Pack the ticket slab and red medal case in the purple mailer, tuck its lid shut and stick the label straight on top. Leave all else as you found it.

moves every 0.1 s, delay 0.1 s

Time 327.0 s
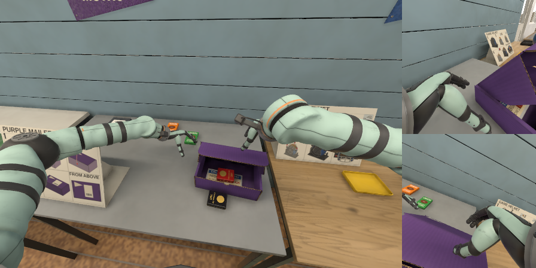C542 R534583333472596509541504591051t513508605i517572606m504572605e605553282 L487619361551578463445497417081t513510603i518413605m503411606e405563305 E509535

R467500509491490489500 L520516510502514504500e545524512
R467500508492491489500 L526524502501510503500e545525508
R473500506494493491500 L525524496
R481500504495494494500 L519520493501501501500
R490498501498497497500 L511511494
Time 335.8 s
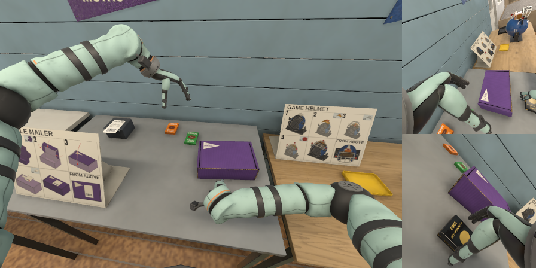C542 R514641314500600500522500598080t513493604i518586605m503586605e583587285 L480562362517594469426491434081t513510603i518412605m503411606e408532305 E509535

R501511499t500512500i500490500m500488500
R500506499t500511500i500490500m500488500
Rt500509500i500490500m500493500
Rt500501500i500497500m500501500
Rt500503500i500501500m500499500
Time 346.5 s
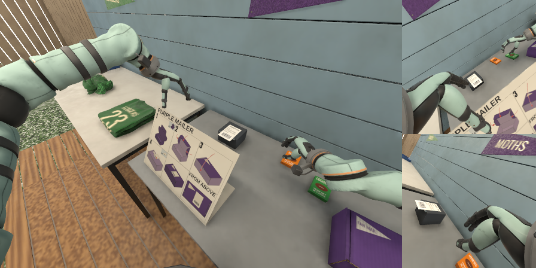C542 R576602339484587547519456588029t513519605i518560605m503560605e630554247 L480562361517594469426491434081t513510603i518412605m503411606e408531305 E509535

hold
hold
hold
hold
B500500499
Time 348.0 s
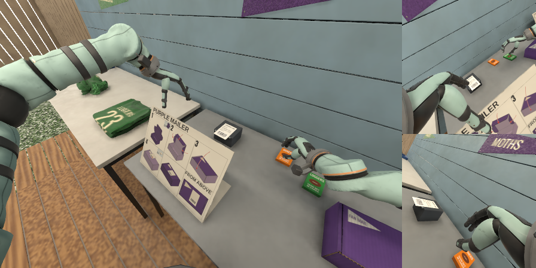C542 R576602338484587547519456588029t513519605i518560605m503560605e630554247 L479562361517594469426491434081t513510603i518412605m503411606e408531304 E509535

hold
hold
L499499500
hold
hold
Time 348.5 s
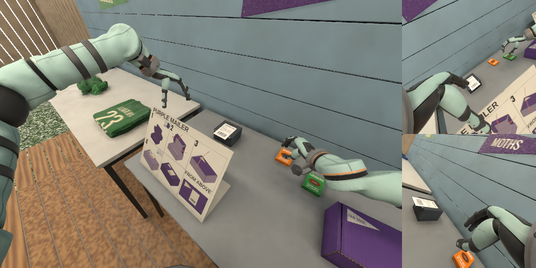C542 R576602339484587547519456588029t513519605i518560605m503560605e630554247 L480562362517594469426491434081t513510603i518412605m503411606e408531305 E509535

hold
R498499500
R492503506503501502500
R483508514506503503500
R475512522508504505500
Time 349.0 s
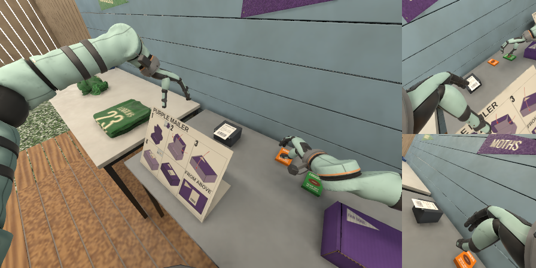C542 R574603341483585549521454586029t513519605i518560605m503560605e630556249 L479562362517594469426491434081t513510603i518412605m503411606e408531305 E509535

R469515527510505506500
R466517528511505506500e471546529
R465517529512505507500e466544527
R464518529512505507500e460544525
R464518529512505507500e456541523
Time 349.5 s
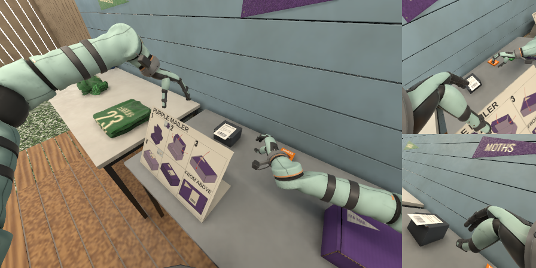C542 R556613357479572566534442574029t513519605i518560605m503560605e617578263 L479562361517594469426491434081t513510603i518412605m503411606e408531305 E509535

R465518530512506507500e452536521
R466517529512506506500e448530520
R467515527510504505500e449521518
R469513525507503504500e450513517
R472510523504502502500e455505516
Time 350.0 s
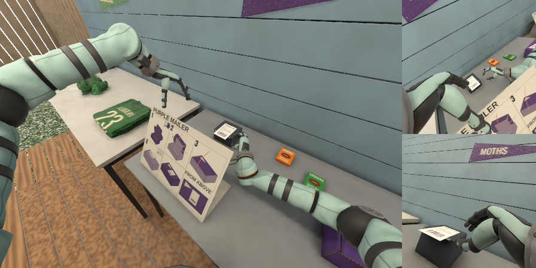C542 R538622375478555581548434558029t513519605i518560605m503560605e591596274 L480562361517594469426491434081t513510603i518412605m503411606e408531305 E509535

R476507520502501501500e459503513
R480505517e463502509
R483504513e468499507
R491501507
R498498501
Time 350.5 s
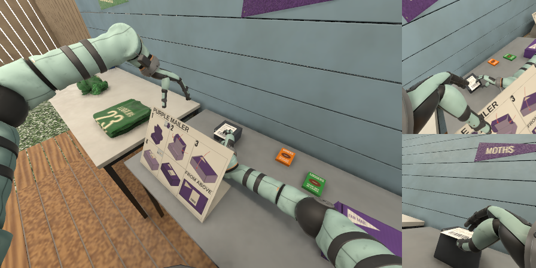C542 R526627385479553582549433555029t513519605i518560605m503560605e570598281 L480562361517594469426491434081t513510603i518412605m503411606e408531305 E509535

hold
R501498499
hold
hold
hold
hold
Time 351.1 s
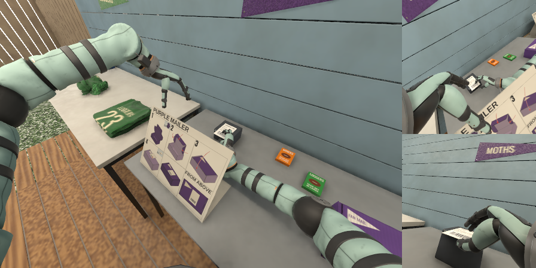C542 R526627385479553582549433556029t513519605i518560605m503560605e568598281 L480562361517594469426491434081t513510603i518412605m503411606e408531305 E509535

R502498498
R503498498
R502498499
hold
hold
hold
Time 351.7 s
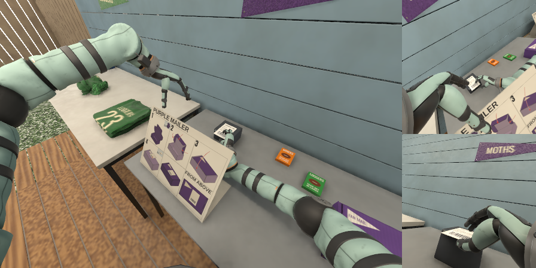C542 R526627385479553582549433556029t513519605i518560605m503560605e569598281 L480562361517594469426491434081t513510603i518412605m503411606e408531305 E509535

R500501503
R499503507500499500500
R497504508
R498504508t500504500i500497500m500498501
R498504508t500506500i500495500m500496501
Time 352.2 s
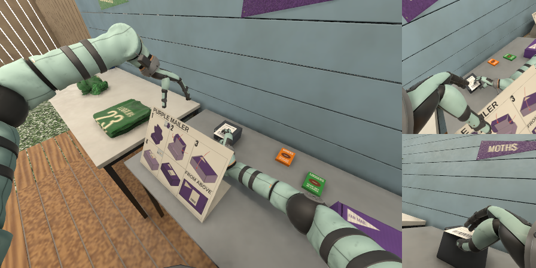C542 R525629389478553582549433556028t513519605i518560605m503560605e564596283 L480562361517594469426491434081t513510603i518412605m503411606e408531305 E509535

R498502507501499501500t500506500i500495500m500495500
Rt500505500i500494500m500494500
R501497499500500500500t500505500i500494500m500499500
R501496499t500505500i500494500m500499499
R501496499t500505500i500494500
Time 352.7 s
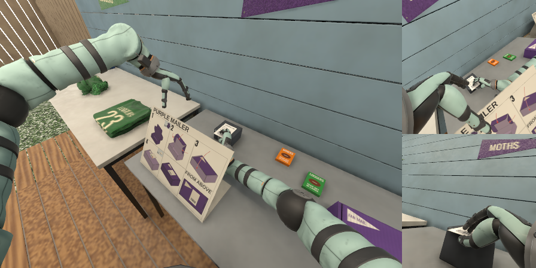C542 R525630392477552582549433556014t513527605i518551606m503556606e558594284 L480562361517594469426491434081t513510603i518412605m503411606e408531305 E509535

R501495498t500505500i500494500
R501495497t500505500i500494500
R501495498t499506499i500495499
R501495498t500503499m500499500
Rt501508497i499493497m500497500
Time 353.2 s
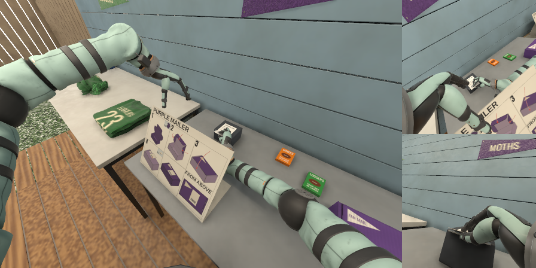C542 R525629392477552582549433556004t513533605i518544606m503556605e559594284 L480562361517594469426491434081t513510603i518412605m503411606e408531305 E509535

Rt501514494i498490495m500495498
Rt502515493i498489495
Rt502515494i499488495m500496499
R502497498t502513495m500498500
R504491498499500500500i500487495
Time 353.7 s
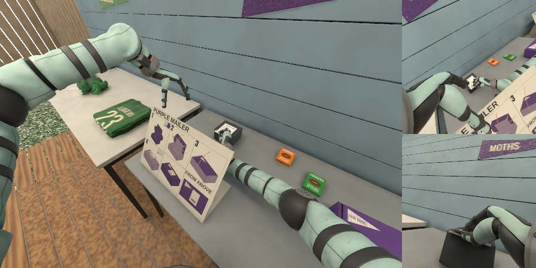C542 R525628392477552582549433556000t512536604i517544605m503551604e559594284 L480562361517594469426491434081t513510603i518412605m503411606e408531304 E509535

R504484499
R505477500t501513495
R506472502t501514494
R507465502t502511496i496492497
R509461502t502508497i496494497e518486506
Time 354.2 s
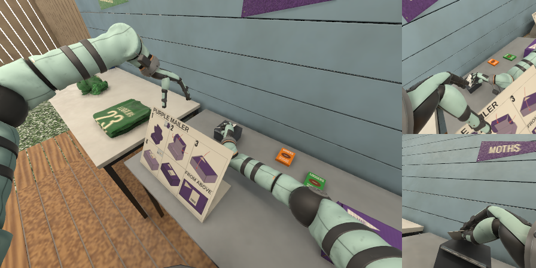C542 R527618393478553582549433557000t512537604i520541605m503552604e566592285 L480562361517594469426491434081t513510603i518412605m503411606e408531305 E509535

R515462496t503508497e526487504
R521465489
R527473481t505510497i500491497m500497499
R530480473501499501500t505511496i500490496
R529485465502495502500t505512495i499489495m500496498e547500477
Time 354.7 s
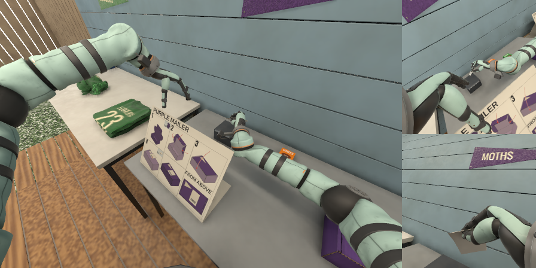C542 R537600387477553582549433557000t511537604i518543606m503551604e583588283 L480562361517594469426491434081t513510603i518412605m503411606e408531304 E509535

R526489459504491504500e550498472
R522491455505487506500
R519492452505484506500t506513495m501498499
R517493451506484507500
R515494452506484507500e529510452
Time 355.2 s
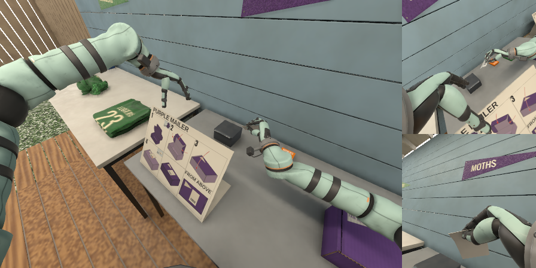C542 R549595364456544578542433561000t510537604i515543605m504550603e609588266 L479562361517594469426491434081t513510603i518412605m503411606e408531305 E509535

R512495461505486505500e518515456
R509496471504490504500e509514466
R504498484502494503500e503510481
Re499505494
Rt507510496i501490496m499498499
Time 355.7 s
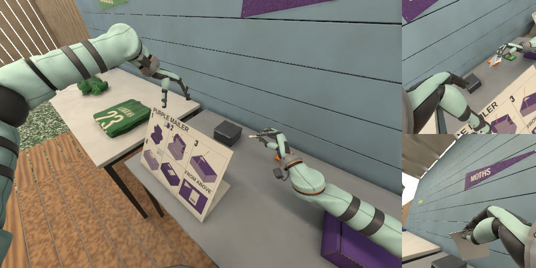C542 R553593348439535571535432564000t510537604i515543605m504550603e619593246 L479562362517594469426491434081t513510603i518412605m503411606e408531305 E509535

Rt507508497i501492497m499499499
Ri501492497
Rm500499500
Rt506508497 B500500498
B499498491
